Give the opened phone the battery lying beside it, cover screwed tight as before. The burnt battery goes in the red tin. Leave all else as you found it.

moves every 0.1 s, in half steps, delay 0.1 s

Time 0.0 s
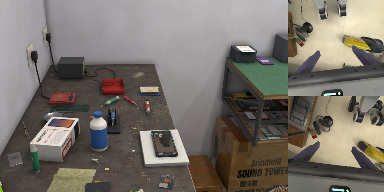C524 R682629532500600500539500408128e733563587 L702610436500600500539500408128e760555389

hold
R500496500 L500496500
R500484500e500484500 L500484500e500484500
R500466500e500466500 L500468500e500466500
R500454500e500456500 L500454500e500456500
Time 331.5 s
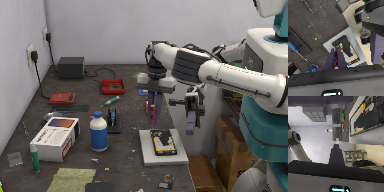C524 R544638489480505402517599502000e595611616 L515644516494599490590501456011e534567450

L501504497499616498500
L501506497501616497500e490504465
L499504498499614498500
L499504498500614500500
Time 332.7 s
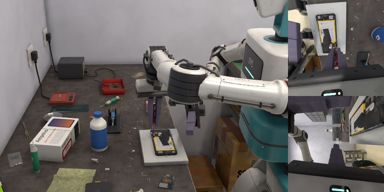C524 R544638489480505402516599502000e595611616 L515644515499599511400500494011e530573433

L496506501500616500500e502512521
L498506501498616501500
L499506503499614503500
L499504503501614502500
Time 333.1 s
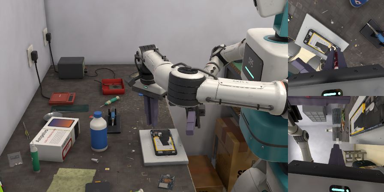C524 R544638489480505402517599502000e595611616 L514644515509599507431501573011e531576438

L499504503502614499500e506504532
L500506504502616499500
L500504504500616500500
L501504504500614500500e508498531
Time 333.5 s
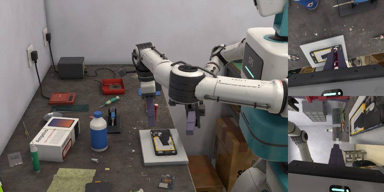C524 R544638489480505402517599502000e595610616 L514644515511599499511500599011e532577446

L501504504502614499500
L503504501502608499500
L501504502502566499500
L501504502500522500500
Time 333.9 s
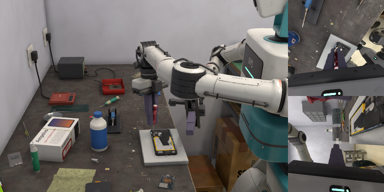C524 R544638489480505402517599502000e595611616 L514644516506599491582500557011e533577451

hold
hold
L500498500
L500492500502494499500e498490501
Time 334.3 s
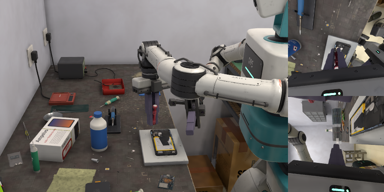C524 R544638489480505402517599502000e595611616 L514644516505599490587501549011e534577451

L500492500502452499500e498488494
L497496499500408500500
L497500497500390500500
L499500496500388500500
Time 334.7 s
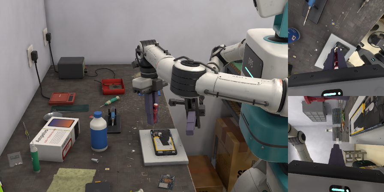C524 R544638489480505402517599502000e595611616 L514643516508599493564500577011e533576450

L499500498500388500500e493498466
L499500498500386500500
L501500497500386500500
L501500497500388500500e494492468
